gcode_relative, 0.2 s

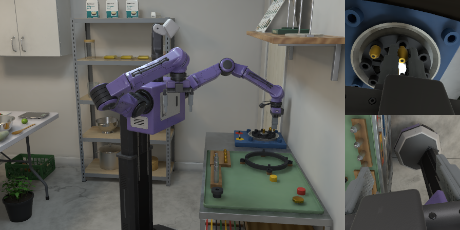R 345 -295 359, 0 0 -100, -81 -59 0, 94. L 546 528 100, 0 -1 -100, 40 -91 1, 16. Base. Camera 1060 -1536 705, -50 83 -25, 86 51 0

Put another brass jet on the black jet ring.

T2 G91 G1 X0.6 Y0.4 Z-7.9 A0.0 B0.0 C0.0 S0.4
